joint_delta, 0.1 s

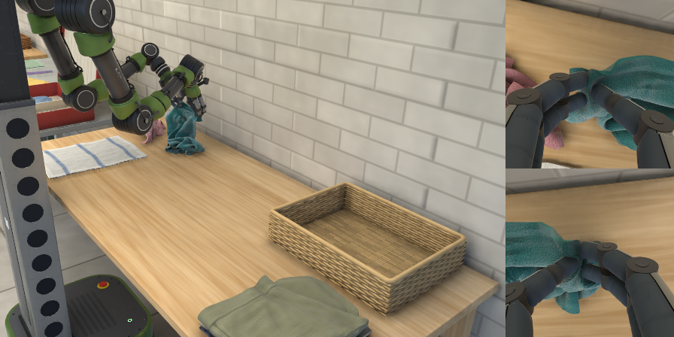R joints -24 18 96 30 -81 109, 595 49 161, 34 1 -94, 2 -100 0, 0, tips 0 -18 143, 12 -2 145, -12 -2 144. L joints 8 10 107 43 -95 94, 589 214 161, 34 1 -94, 12 -99 4, 1, tips 0 9 145, 12 -9 146, -12 -9 147. Torso joints 670. Base. Camera -402 -1614 777, 56 73 -41, 80 -60 2

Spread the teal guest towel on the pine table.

R492465600474495497500t500522490i500483490m500485492 L496468592505502486499t500473484i500521489m500523488 B500500500
